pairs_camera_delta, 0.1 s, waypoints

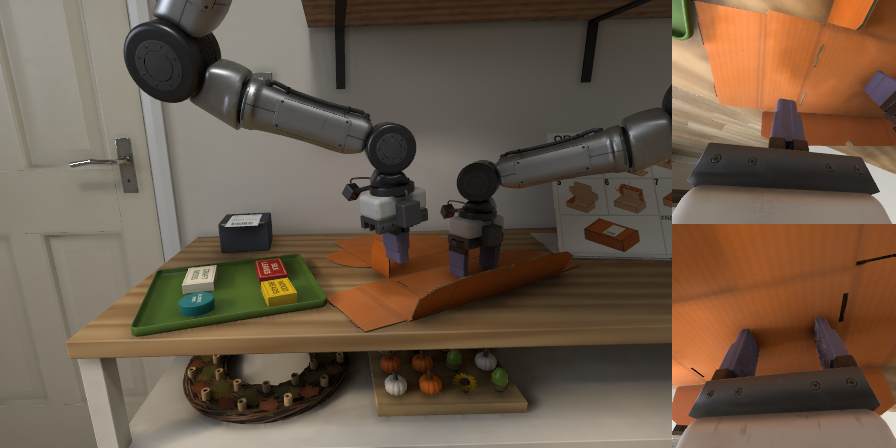R 275 86 742, 3 97 25, 89 -14 44, 70. L 100 48 612, 12 95 29, 88 -24 41, 0. Base. Camera 288, -3 -97 -25

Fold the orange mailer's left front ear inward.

R: position x=+1 y=+9 z=+2 rotation rx=-0.1 ry=-0.7 rz=-0.2 grip=+1 | L: position x=+41 y=+24 z=-86 rotation rx=+0.1 ry=+0.1 rz=-0.3 | base forward=+0 left=+0 turn_left=+0.0
